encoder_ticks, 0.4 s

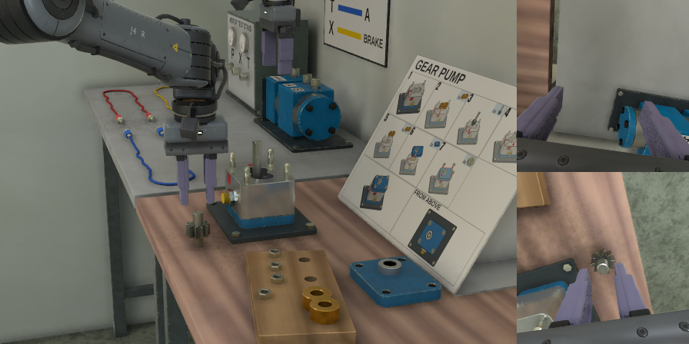R joints -15 22 -38 101 -27 -73 -15, 213 -119 88, 0 0 -100, -99 12 0, 30. L joints 8 0 6 90 -3 -98 -2, 479 282 215, 0 0 -100, 0 100 0, 94. Torso joints 745. Base. Camera -37 -1259 500, 28 91 -31, 96 -29 0
1876,2301,1619,3193,1745,1212,1880,30,2140,2052,2112,3066,2010,938,2022,94,745,0,0,2048

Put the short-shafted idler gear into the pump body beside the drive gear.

1886,2304,1604,3175,1757,1226,1880,26,2140,2052,2112,3066,2010,938,2022,94,745,0,0,2048
